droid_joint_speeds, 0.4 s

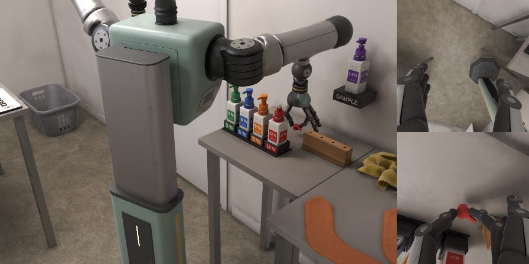R joints 98 32 -125 86 -59 9 -133, 577 -237 905, 0 0 -100, 12 -99 0, 20, tips 0 -20 145, 23 87 141, 0 18 146, -23 84 143. L joints -16 128 14 114 -68 31 -140, 442 427 1157, 0 0 -100, 0 -100 0, 126, tips 0 76 145, 23 -74 147, 0 -74 147, -23 -74 147. Torso joints 812. Base. Camera -917 -717 1720, 74 47 -48, 53 -85 -3

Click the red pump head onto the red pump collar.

[0.02, 0.01, 0.00, 0.02, -0.01, 0.00, 0.00, 0.96, 0.000, 0.000, 0.000, 0.000, -0.007, 0.005, 0.000, 0.000, 0.000, 0.000, -0.002, 0.001, 0.00, 0.00, 0.00, 0.00, 0.00, 0.00, 0.00, 0.00, 0.000, 0.000, 0.000, 0.000, 0.000, 0.000, 0.000, 0.000, 0.000, 0.000, 0.000, 0.000, 0.000, 0.000, 0.000, 0.000]
